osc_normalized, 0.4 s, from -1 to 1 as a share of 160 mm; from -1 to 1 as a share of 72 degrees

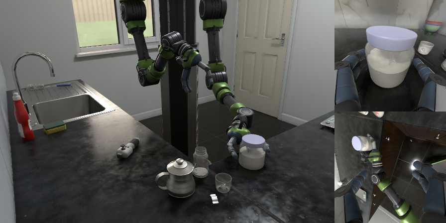R 498 194 236, 30 32 -90, -36 -83 -42, 100, tips 0 -59 145, 12 58 147, -12 58 146. L 691 400 42, 93 34 -17, 34 -94 0, 102, tips 0 61 146, 12 -58 147, -12 -58 147. Camera 1502 291 516, -91 -22 -36, -22 98 -4

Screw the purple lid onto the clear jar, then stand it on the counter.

[0.000, 0.000, 0.000, 0.000, 0.000, 0.000, -0.59, 0.000, 0.000, 0.000, 0.000, 0.000, 0.000, 0.000, 0.000, 0.000, -0.019, -0.007, 0.004, 0.000, 0.000, 0.000, -0.68, 0.000, 0.034, 0.001, 0.000, -0.043, 0.002, 0.000, -0.035, 0.004]
